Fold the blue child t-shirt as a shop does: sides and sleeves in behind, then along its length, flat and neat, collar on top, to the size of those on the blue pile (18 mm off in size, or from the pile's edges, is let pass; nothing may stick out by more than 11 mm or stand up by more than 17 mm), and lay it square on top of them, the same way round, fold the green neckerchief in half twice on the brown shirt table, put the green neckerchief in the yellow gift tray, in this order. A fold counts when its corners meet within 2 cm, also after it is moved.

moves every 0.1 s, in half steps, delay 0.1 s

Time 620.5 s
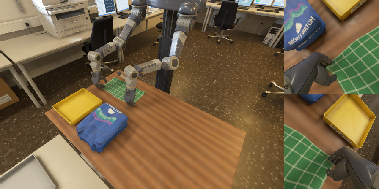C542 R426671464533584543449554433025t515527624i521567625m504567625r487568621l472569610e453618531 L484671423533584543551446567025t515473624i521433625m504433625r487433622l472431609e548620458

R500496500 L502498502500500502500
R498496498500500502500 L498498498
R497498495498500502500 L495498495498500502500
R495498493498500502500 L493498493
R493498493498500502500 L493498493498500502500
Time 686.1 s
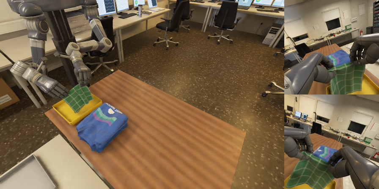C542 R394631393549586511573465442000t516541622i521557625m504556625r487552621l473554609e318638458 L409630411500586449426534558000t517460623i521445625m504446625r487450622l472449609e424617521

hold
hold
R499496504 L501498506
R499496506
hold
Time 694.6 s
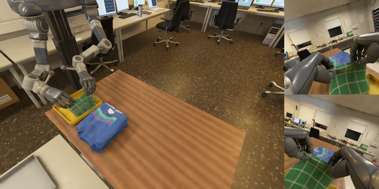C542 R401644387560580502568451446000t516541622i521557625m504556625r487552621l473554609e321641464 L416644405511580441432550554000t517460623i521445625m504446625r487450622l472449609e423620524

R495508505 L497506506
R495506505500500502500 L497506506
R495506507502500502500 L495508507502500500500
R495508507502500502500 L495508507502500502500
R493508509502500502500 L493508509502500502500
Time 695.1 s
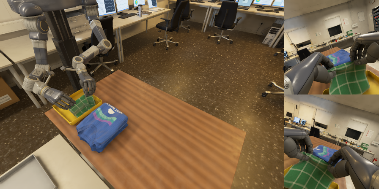C542 R400646387559581503568452445000t516541622i521557625m504556625r487552621l473554609e320641465 L415646406510581442431548555000t517460623i521445625m504446625r487450622l472449609e422621524

R490508511501500504500 L490508511502500502500
R490508511 L488508512502500502500
R490508511502500502500 L490508513501500504500
R490506511504500503500 L490506511
R491506509 L493504509502500502500
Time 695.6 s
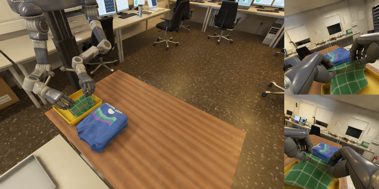C542 R397649390557582505570455444000t516541622i521557625m504556625r487552621l473554609e320642467 L412649409508582443430545556000t517460623i521445625m504446625r487450622l472449609e421622525

R493504507 L495504507
R495502505500500502500 L497502506
hold
hold
L499498504
R499498504502500500500 L497500504502500502500
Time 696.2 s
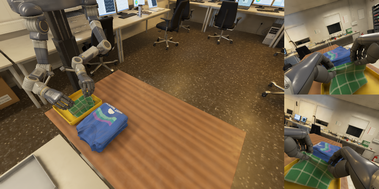C542 R396650390556583505570456444000t516541622i521557625m504556625r487552621l473554609e320642468 L411650409507582444430544556000t517460623i521445625m504446625r487450622l472449609e421623525

R497500506504500503500 L497500506504500503500
R493502507503500505500 L495500507503500505500
R491504507505500507500 L493502509505500507500
R491504509507500509500 L490506511507500509500
R489504508507500509500 L488506510507500509500
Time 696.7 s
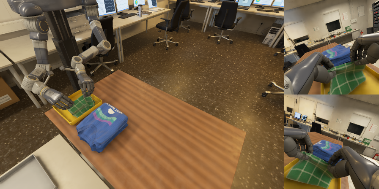C542 R394651392552585509572462442000t516541622i521557625m504556625r487552621l473554609e319642468 L409651411503585448428538558000t517460623i521445625m504446625r487450622l472449609e421623525

R488506510507500509500 L488506510509500509500e501494494
R488506510508500511500 L488506510509500509500e503494494
R488506510508500511500 L490506511507500509500e501496496
R491506509507500509500 L491506509507500509500
R493506509507500507500 L493506509507500509500
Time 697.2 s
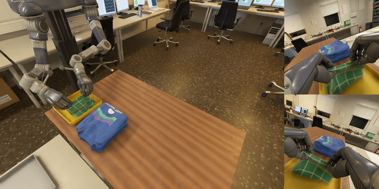C542 R391654394543589515575473440000t516541622i521557625m504556625r487552621l473554609e318641467 L406654413495589454425527560000t517460623i521445625m504446625r487450622l472449609e421622525

R493508509507500507500 L493506509507500509500
R491508509507500509500 L493508509507500509500
R491508509507500509500 L491508509507500507500
R491506509507500509500 L491508509507500507500
R493508509507500509500 L493506509507500509500
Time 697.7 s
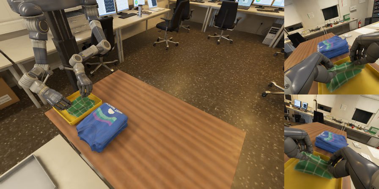C542 R388656396536591521577484438000t516541622i521557625m504556625r487552621l473554609e318641465 L403656415488591460423517562000t517460623i521445625m504446625r487450622l472449609e420622524

R493508509505500507500t501511496 L493506509507500509500
R493508509507500507500 L493508509507500509500
R493506507507500507500i499492497 L493508509505500507500
R493506505505498507500m500497499 L495506507505500507500
R495506507503498507500 L495506507505500507500
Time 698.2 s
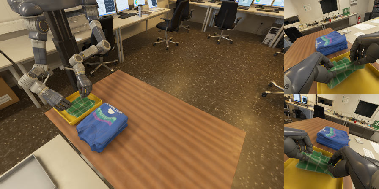C542 R386659397530592527578493438000t516541622i521557625m504556625r487552621l473554609e318640464 L401659416481592465422507562000t517460623i521445625m504446625r487450622l472449609e419622524

R495504507503500505500l500499500 L495504507503500505500
R497502506503500505500 L497502506504500503500
R497500504 L497500504
hold
hold
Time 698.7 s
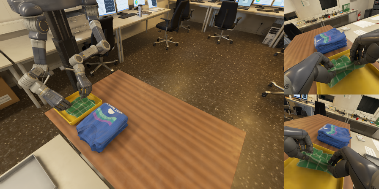C542 R385660398527592529578497438000t516541622i521557625m504556625r487552621l472553609e317640463 L400660417478592468422504562000t517460623i521445625m504446625r487450622l472449609e419622524

hold
R499498504 L499498506
R497500506 L497500508500500502500
R495502505500498502500 L493502509500498502500
R493502507502498502500 L491502509
R491502509502498502500 L488502512502496502500
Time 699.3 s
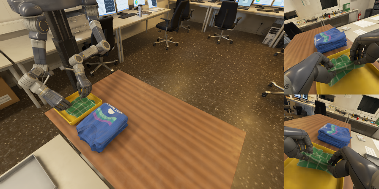C542 R384660399526592529579497439000t516541622i521557625m504556625r487552621l472553609e317640464 L399660418478592467421503562000t517460623i521445625m504446625r487450622l472449609e419623525

R491504509502496502500 L488504514
R490504511 L486504514502496502500
R490504511502496500500 L486504514502496502500
R491504509 L488504512
R491502507500496502500 L488504512500498500500
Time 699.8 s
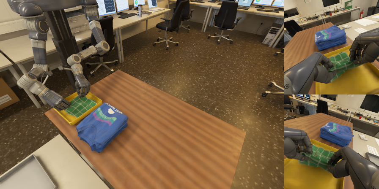C542 R382662401524592531581499441000t516541622i521557625m504556625r487552621l472553609e317641465 L395662421477592468419500559000t517460623i521445625m504446625r487450622l472449609e417625525

R493502509 L490502511500498500500
R493502507500498500500 L490502511500496500500
R493502507500498500500 L490504511
R493502507500498500500 L490504511500498500500
R493502507500498500500 L490502511500498500500
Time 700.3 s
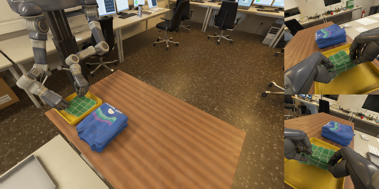C542 R380663402522592532582500443000t516541622i521557625m504556625r487552621l472553609e317641466 L392663423478592468418500557000t517460623i521445625m504446625r487450622l472449609e416626526

R493502509500496500500 L490502511500498500500
R493502509 L490502511500498500500
R493502507 L491502509500498500500
R493502507500498500500 L493502509500498500500
R495502505 L493502509500498500500
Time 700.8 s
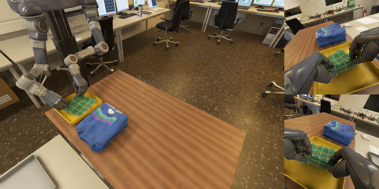C542 R378664404522592533584500445000t516541622i521557625m504556625r487552621l472553609e316641467 L390664425479592467416500555000t517460623i521445625m504446625r487450622l472449609e414627527

R495502505500498500500 L493502507500498500500
L495500507
R497500504
R497498504 L499500504
R497498504 L499500504500498500500
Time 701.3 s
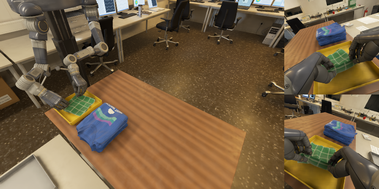C542 R377665404521592533584500446000t516541622i521557625m504556625r487552621l472553609e316642468 L389665426479592467416500554000t517460623i521445625m504446625r487450622l472449609e414627527

hold
hold
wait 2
R500498502498498500500 L499498504
L497498504
R500498502500498500500 L495500505500498500500
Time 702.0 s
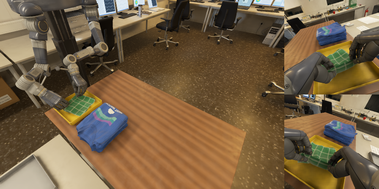C542 R377665405521592533584500446000t516541622i521557625m504556625r487552621l472553609e316642468 L388665426479592467416500554000t517460623i521445625m504446625r487450622l472449609e413627527

R500500502500496500500 L493500505
R500500500500496500500 L493500505500498500500
R498498502500496500500 L493500505498496500500
R498498502500496500500 L491500505
R500500502500496500500 L491500507500498500500
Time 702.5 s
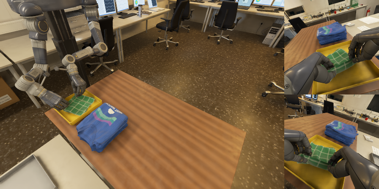C542 R376665404520592534586500449000t516541622i521557625m504556625r487552621l472553609e316641466 L386665426480592466414500551000t517460623i521445625m504446625r487450622l472449609e412627526

R500500502 L493500505
R500498502500498500500 L495500505500498500500e501494494
R500498502500496500500 L495500505500496500500
hold
L495498503
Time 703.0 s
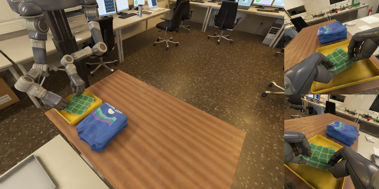C542 R377665404519592534588500452000t516541622i521557625m504556625r487552621l472553609e316641465 L385666427481592466413500549000t517460623i521445625m504446625r487450622l472449609e412626525

hold
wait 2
L502498502
R497500504
R497500506500502500500 L503498505500502500500
R499498506500504500500 L505500505
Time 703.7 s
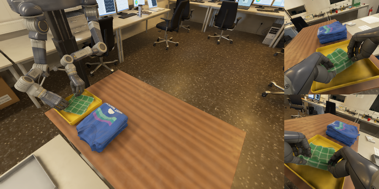C542 R376665404519592534588500452000t516541622i521557625m504556625r487552621l472553609e316641466 L385666427481592466413500549000t517460623i521445625m504446625r487450622l472449609e412626526

R499498506 L505500505500502502500
R499500508498504500500 L505498505498504502500
R499500508498506500500 L505498505498504500500
R499500508500506500500 L507498505500504498500
R499500508500504500500 L507498505500504500500
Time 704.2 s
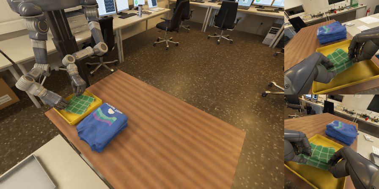C542 R376666406521592533585499448000t516541622i521557625m504556625r487552621l472553609e317642469 L386666428480592466415500552000t517460623i521445625m504446625r487450622l472449609e413627527

R499500508500504500500 L505500505500504500500
R499498508500504500500 L506500503500504500500
R499498506500504500500 L506500503500504500500
R499500504500504500500 L506500503500504500500
R499500504500504500500 L504498503500504500500
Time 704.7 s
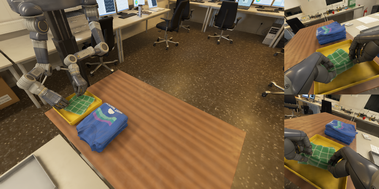C542 R376666407522592532583500445000t516541622i521557625m504556625r487552621l472553609e317643472 L388666428479592468417500555000t517460623i521445625m504446625r487450622l472449609e415628529

R499500504500506502500 L506498501500504500500
R499500504500506502500 L506500499498504500500
R499500504500504500500 L508500499498504500500
R499498504500504500500 L508500499500506500500
R499498504500506500500 L506498499500506500500
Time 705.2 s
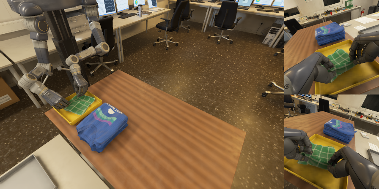C542 R376666407523592532581500441000t516541622i521557625m504556625r487552621l472553609e318644474 L390666427477592468419500559000t517460623i521445625m504446625r487450622l472449609e416628529

R500500502500506500500 L506498499500504500500
R500500502500504500500 L506500499500504500500
R499500504498504500500 L506500499500504500500
R499500504498504500500 L506500499500504500500
hold
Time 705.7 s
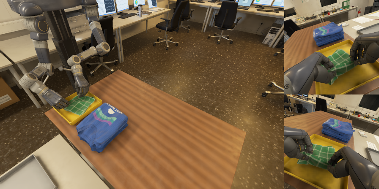C542 R376667408524592530578500437000t516541622i521557625m504556625r487552621l472553609e319644476 L391667426476592470422500562000t517460623i521445625m504446625r487450622l472449609e417628530

R500498502500502500500 L502498502500502500500
L502498502
hold
hold
R500494502 L500496502498500500500
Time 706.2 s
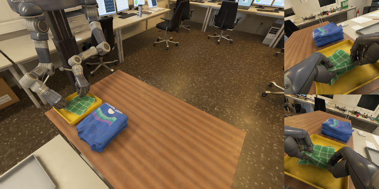C542 R376667408525592530577500436000t516541622i521557625m504556625r487552621l472553609e319644476 L392667426476592470423500563000t517460623i521445625m504446625r487450622l472449609e418628530

R499490504498500498500 L499490504
R499484504 L499484504496500497500
R497478504496500497500 L499478506
R497472504495498495500 L497472506497498495500
R499468504497498493500e491498494 L497468506495498495500
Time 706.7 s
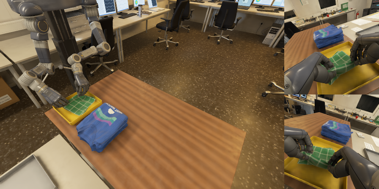C542 R376662408527592528577496437000t516541622i521557625m504556625r487552621l472553609e319644477 L392662426478592468422503563000t517460623i521445625m504446625r487450622l472449609e418628530

R499466504497498495500e489498492 L495466505495498495500
R497466504495498495500 L497466506495498495500
R499466506495498493500 L497466506495500493500
R497466506497500495500 L497466506
R497466506497500495500 L497466506497500495500e507490491
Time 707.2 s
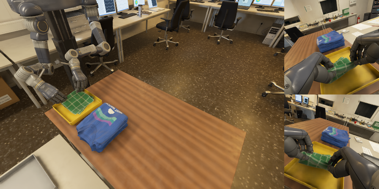C542 R376653408531592525578490438000t516541622i521557625m504556625r487552621l472553609e317644475 L391654427483592464422510562000t517460623i521445625m504446625r487450622l472449609e418627529

R497466504497500495500 L497466506495500495500
R497464504497500495500 L497466508497500495500
R497462506497500495500 L497462508497500495500
R497462508495500495500i499491497m500496498 L497462506497500495500
R495462507495500495500 L497462508497500495500
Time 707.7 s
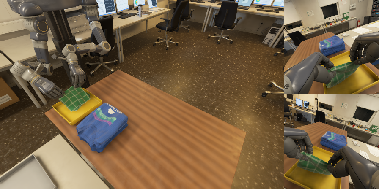C542 R375644409535591521577484438000t516541622i521557625m504556625r487552621l472553609e317644474 L390644428487591461423515562000t517460623i521445625m504446625r487450622l472449609e419625527

R495462507497500495500 L497462508497500495500
R497464508497500495500i500491497 L495464507495500495500
R497466508497500495500 L497466508
R496468510 L496468510496500497500
R496470512498500498500t501512496 L496470512497500495500
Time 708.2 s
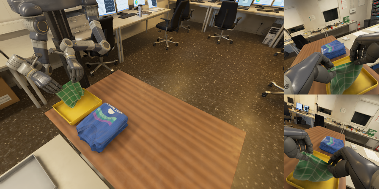C542 R374635410539590519576480439000t516541623i521557625m504555624r487552621l472553609e316643472 L390635429490590458423520561000t517460623i521445625m504446625r487450622l472449609e419623525

R496470512496500497500 L496470512
R498470514497500495500 L500470514498500498500e509490493
R501470518i499490497r500499500 L499470518496500497500
R503472521498500498500l500499500 L503472521
R502474523 L502474523498500498500
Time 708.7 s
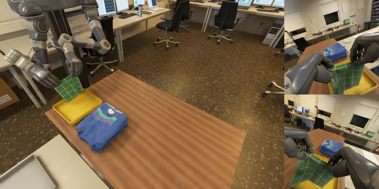C542 R374627414541589517576476439000t516541623i521557626m504555624r487551621l472553609e315643470 L389627433493589456424524560000t517460623i521445625m504446625r487450622l472449609e421622524

R502476525498500498500t501513495m501496499r500499500 L502476525498500498500
R502480527498500498500 L504480527498500498500
R504486527 L504486527
R506490527i499490496m500496498 L505490529
R505494529 L507494530
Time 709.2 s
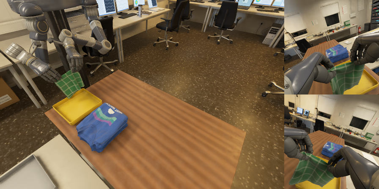C542 R375622420543589516575475439000t516541623i521557626m504555625r487550621l472552609e316643472 L390622439494589455424526560000t517460623i521445625m504446625r487450622l472449609e422623526

R507498533 L507498532
R508500538 L508500538
R510500540 L512500542
R511498544 L511500544e514514528
R513498547 L513500547e513514530
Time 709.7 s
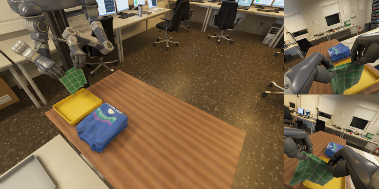C542 R377622429543589516575475439000t516541623i520557626m504555625r487550621l472552609e319645478 L393622448494589455424525560000t517460623i521445625m504446625r487450622l472449609e423627531

R517500549 L517500549e511518534
R516500551 L516500551e509520536
R516500551 L516500551
R516500551 L516500551
R516500551 L516500551
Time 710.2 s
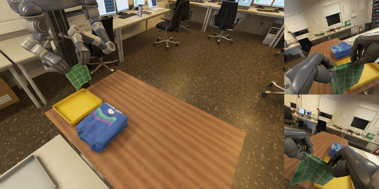C542 R382623443543589516575475439000t516541623i520557626m504555625r487550621l472552609e324647491 L397623462494589454424526560000t517460623i521445625m504446625r487450622l472449609e426633543

R517502549 L517502549
R515502547 L517502547500500498500
R513500543 L515502545e499516542
R511500530 L515504543e497516546
R504502515 L514504539e491516545
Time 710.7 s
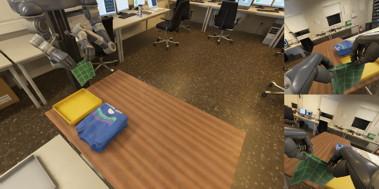C542 R386623455542589516575475439000t516541623i520557626m504555625r487550621l472552609e328646504 L402624474494589454424526560000t517460623i521445625m504446625r487450622l472449609e425638555

L508502524e493510529
R496500497498500500500 Le498504510
hold
hold
L501498504
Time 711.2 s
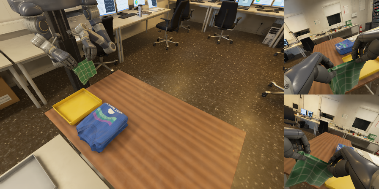C542 R387623455543589516576474440000t518541623i520556625m504554625r487550621l472552609e329645506 L402624477494589455425526560000t518460623i522445626m504446625r487450622l472449609e424639559

hold
hold
R495498495
hold
hold
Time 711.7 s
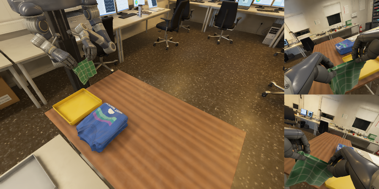C542 R387623455543589516576474440000t519541623i520556625m504554625r487550621l472552609e329646506 L402624477494589455425526560000t518460623i522445626m504446625r487450622l472449609e424639559

hold
hold
hold
hold
hold
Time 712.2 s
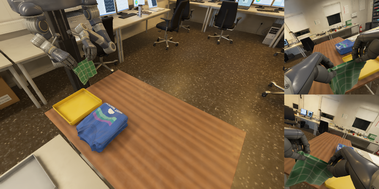C542 R387623455543589516576474440000t519541623i520556625m504554625r487550621l472552609e329646506 L402624477494589455425526560000t518460623i522445626m504446625r487450622l472449609e424639559

hold
hold
hold
hold
hold
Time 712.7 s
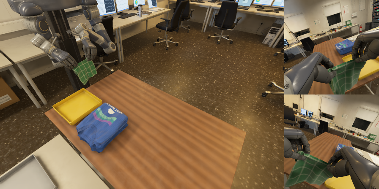C542 R387623455543589516576474440000t519541623i520556625m504554625r487550621l472552609e329646506 L402624477494589455425526560000t518460623i522445626m504446625r487450622l472449609e424639559

hold
hold
hold
B497500500
B486500500
B471500500
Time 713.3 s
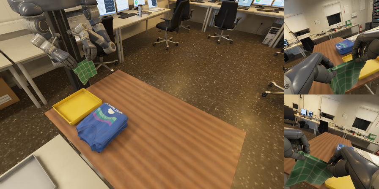C542 R386624456542589516576475440000t519541623i520556625m504554625r487550621l472552609e327646507 L402624478494589455424525560000t518460623i522445626m504446625r487450622l472449609e422639560

B462500500
B464500500
B476500500
hold
hold
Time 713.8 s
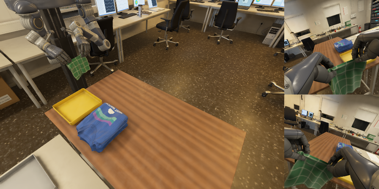C542 R371622468543589515576473440000t519541623i520556625m504554625r487550621l472552609e316646517 L387623490495589454425527560000t518460623i522445626m504446625r487451622l472449609e410639570

hold
hold
hold
hold
hold
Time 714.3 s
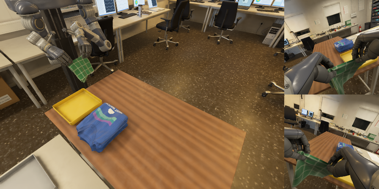C542 R374623466543589516576474440000t519541623i520556625m504554625r487550621l472552609e316646516 L390624488495589455425526560000t518460623i522445626m504446625r487451622l472449609e411639569

R499500494500502500500
hold
hold
R497498504500500500500 L497498504
R499500504 L497500504500500500500
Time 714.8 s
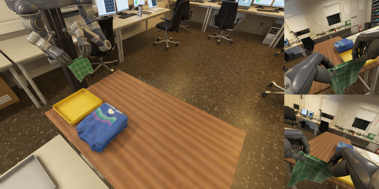C542 R374623466543589516576474440000t519541623i520556625m504554624r487550621l472552609e316646516 L390624488495589455424526560000t518460623i522445625m504446625r487451622l472449609e411639569

R501502504 L503502505502500502500
R507506507502500502500 L509504506
R512508512503500505500 L515508508503500505500
R518512517505500507500 L516512513505500507500
R521516520505500507500 L520514515505500507500
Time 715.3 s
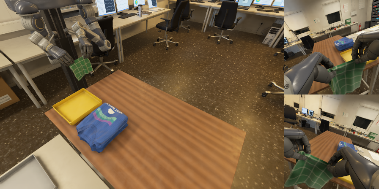C542 R377626469540590518577478439000t519541623i520556625m504554624r487550621l472552609e315645517 L393626489491590457424521561000t518460623i521445625m504446625r487451622l472449609e409641574

R525518522505500507500 L522514516505500507500
R525518524507500509500 L522516516507500507500
R525518524507500509500 L522516516507500509500
R523518522507500507500 L522516518507500509500
R521516522507502507500 L519516519505500507500
